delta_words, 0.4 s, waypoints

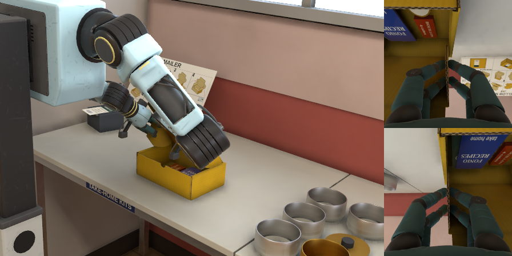R 74 589 1423, 51 65 55, -73 0 68, 0, tips 18 -6 131, 19 8 132, -19 9 130, -19 -6 131. L -92 591 1574, 51 65 56, -74 0 68, 0, tips 19 6 130, 19 -9 129, -19 -7 131, -19 7 131. Base. Camera 1520, 2 35 94, 100 -6 0

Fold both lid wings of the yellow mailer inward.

R left 4 up 3 near 2 tipaway 0 open 5t500495500i500504500m500505500r500495500 L left 2 up 4 near 3 tipaway 0 open 7t500505500i500495500m500496500r500505500 B500500500
